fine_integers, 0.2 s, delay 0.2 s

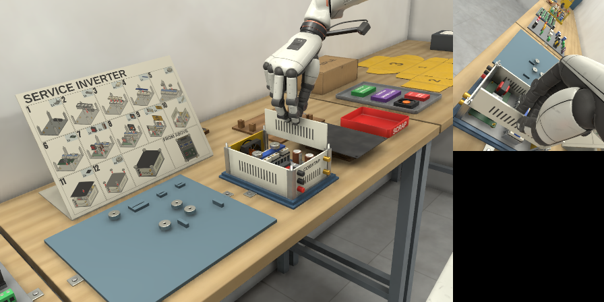R 586 -99 136, 3 10 -99, 10 99 10, 0, tips 21 57 176, 34 76 178, 9 76 178, -15 61 79, -31 60 72. Base. Camera 58 753 512, 60 -68 -42, -77 -64 -7
58577,-9891,13586,1655,31115,1542,0,2144,5669,17607,3382,7594,17760,863,7604,17788,-1470,6105,7928,-3133,5967,7240,0,0,0

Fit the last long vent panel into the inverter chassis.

58593,-9904,11895,1654,31114,1536,0,2258,7022,17165,3254,6955,17486,795,6972,17502,-1506,6159,7884,-3067,5958,7247,0,-3,0
